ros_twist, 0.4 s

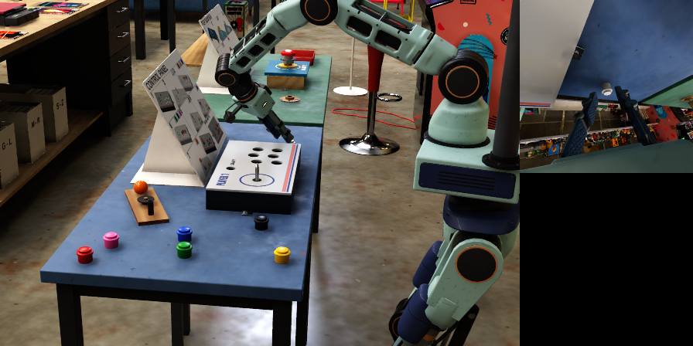R 530 -244 915, -36 -56 -74, 84 -54 -1, 41. Base. Camera -77 1731 1579, 30 -89 -36, -94 -33 2

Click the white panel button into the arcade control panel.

twist: {linear: {x: -0.001, y: 0.000, z: 0.004}, angular: {x: 0.04, y: -0.09, z: -0.09}}
gripper: {position: 0.041}
cmd_vel: {linear: {x: 0.000, y: 0.000}, angular: {z: 0.000}}
